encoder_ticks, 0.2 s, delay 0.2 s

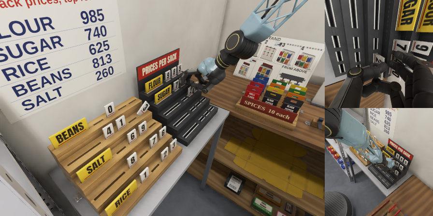R joints 76 54 29 111 -4 -7 -42, 578 -521 946, 54 -17 -82, 79 -23 57, 3, tips 0 10 163, 30 50 178, 0 36 179, -30 -25 119. Torso joints 659. Camera 456 196 1364, 29 -74 -61, -93 -37 1
2911,2661,2384,3315,1998,1968,1572,3,0,10,163,30,50,178,0,36,179,-30,-25,119,659

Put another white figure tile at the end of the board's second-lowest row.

2965,2660,2492,3337,2013,2027,1612,4,0,9,163,30,50,179,0,36,178,-30,-25,119,659
